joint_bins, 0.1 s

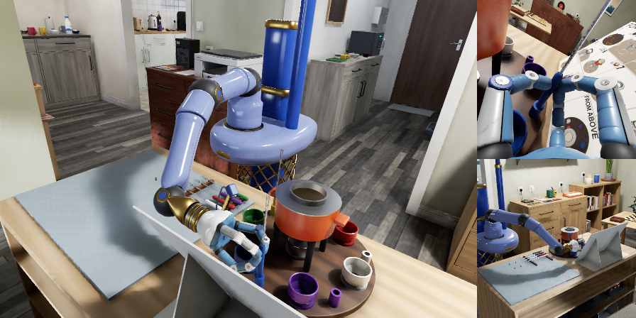R joints -15 80 15 51 84 67 -38, 608 467 106, -7 99 -10, 100 6 -6, 6, tips 0 -16 132, 9 6 131, -3 6 132. Torso joints 462. Base. Camera 1001 690 531, -72 -54 -44, -62 78 6

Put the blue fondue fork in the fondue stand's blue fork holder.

128 129 128 127 128 128 128 0 128 128 128 128 128 128 128 128 128 128 128 128 128
